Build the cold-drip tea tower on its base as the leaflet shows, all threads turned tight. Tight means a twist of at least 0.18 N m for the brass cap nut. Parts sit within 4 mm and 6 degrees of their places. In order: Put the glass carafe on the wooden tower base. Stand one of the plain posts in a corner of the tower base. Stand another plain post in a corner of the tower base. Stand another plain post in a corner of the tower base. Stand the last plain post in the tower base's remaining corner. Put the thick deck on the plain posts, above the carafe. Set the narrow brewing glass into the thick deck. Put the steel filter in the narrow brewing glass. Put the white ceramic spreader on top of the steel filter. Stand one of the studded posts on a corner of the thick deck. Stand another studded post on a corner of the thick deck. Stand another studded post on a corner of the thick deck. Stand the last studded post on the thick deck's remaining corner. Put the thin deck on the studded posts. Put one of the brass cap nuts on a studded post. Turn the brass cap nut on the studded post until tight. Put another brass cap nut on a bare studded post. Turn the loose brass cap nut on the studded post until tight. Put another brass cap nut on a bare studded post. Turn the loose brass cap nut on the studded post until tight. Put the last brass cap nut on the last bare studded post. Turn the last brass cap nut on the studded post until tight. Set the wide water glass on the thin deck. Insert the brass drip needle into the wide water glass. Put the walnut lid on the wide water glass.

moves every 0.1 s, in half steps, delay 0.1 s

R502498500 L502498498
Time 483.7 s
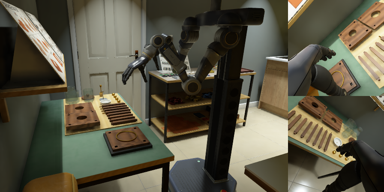C519 R512571604500600500403500476096t515488623i521606624m504606625r487607622l472604602e568575656 L489569511500600500597500525096t515512623i521394624m504394625r487393622l472396602e566575512

L502500498
L505502490
R504500498 L508506477500498500500
L513510461500494500500
L519514449498492498500e516508479
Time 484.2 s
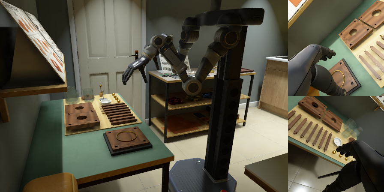C519 R512571604500600500403500476096t515488623i521606624m504606625r487607622l472604602e568575656 L489570508500600500597500525096t515512623i521394624m504394625r487393622l472396602e566576512

L524518436498492498500e521510472
L531522424498490498500e529514472
L540526415500488498500e534516475
L548528408498488498500e540516475
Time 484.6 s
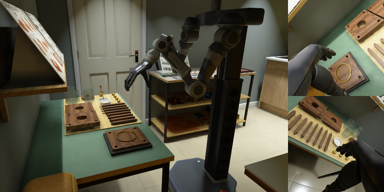C519 R512571604500600500403500476096t515488623i521606624m504606625r487607622l472604602e568575656 L494574495502600499595499532096t515512623i521394624m504394625r487393622l472396602e571578506

L559530405498486498500e544516476
L569532404500484498500e550516480
L577534402500484498500e552516485
L587532405498482496500e555516491
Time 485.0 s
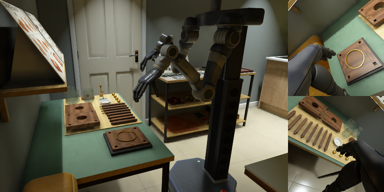C519 R512571604500600500403500476096t515488623i521606624m504606625r487607622l472604602e568575656 L506581474503600499591497542096t515512623i521394624m504394625r487393622l472396602e581582501

L594532412500480498500e556514499
L601532421500480498500e555514509
L607530429500480498500e553512515
L610526439500480500500e550510523
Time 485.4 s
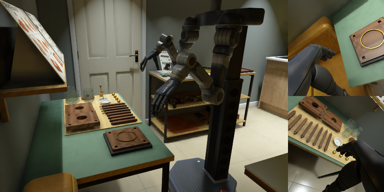C519 R512571604500600500403500475096t515488623i521606624m504606625r487607622l472604602e568575656 L527588454505600500584496554096t515512623i521394624m504394625r487393622l472396602e594585501

L611524450500480500500e546508530
L608524459500480500500e537506535
L603522471500480500500e531506539
L598518479500480502500e523504540
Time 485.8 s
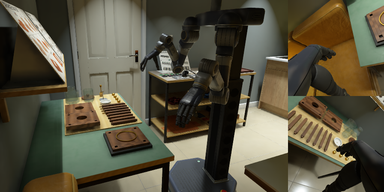C519 R512571604500600500403500475096t515488623i521606624m504606625r487607622l472604602e568575656 L550594442505600501575496566096t515512623i521394624m504394625r487393622l472396602e604587508

L594514486500480502500e516502542
L585512493500480502500
L576510499498482502500
L568508502498484502500
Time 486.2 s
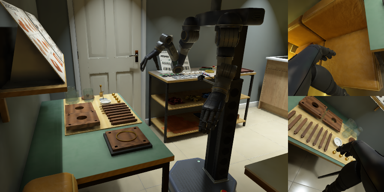C519 R512571604500600500403500475096t515488623i521606624m504606625r487607622l472604602e568575656 L571597439502600502564497577096t515512623i521394624m504394625r487393622l472396602e608588517

L560506503498486502500
L550504504500488502500
L542502506500488500500
L532502507500490500500e488498517
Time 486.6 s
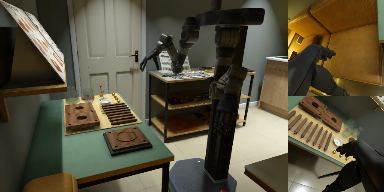C519 R512571604500600500403500476096t515488623i521606624m504606625r487607622l472604602e568575656 L585599439500600501554499584096t515512623i521394624m504394625r487393622l472396602e608587525

L524502504
L516500501498496500500
L508500503
hold
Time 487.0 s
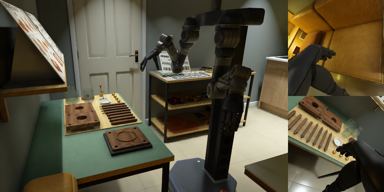C519 R512571604500600500403500476096t515488623i521606624m504606625r487607622l472604602e568575656 L589599440500600500550500587096t515512623i521394624m504394625r487393622l472396602e606587528

hold
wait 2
Ri501500500r500489501l500498501
Ri502500500m501500500r500458494l502476507
Ri502500500m502500500r502437467l506446496
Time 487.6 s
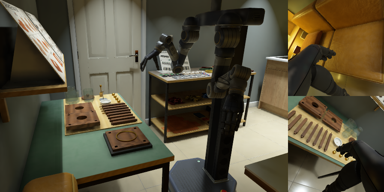C519 R512571604500600500403500476096t515488623i522605624m504606625r487599622l472602604e568575656 L589599440501600500550500587096t515512623i521394624m504394625r487393622l472396602e606587528

Rm502500500r503451448l507440468
Rl505463455
Rl501490466
Rl500500486
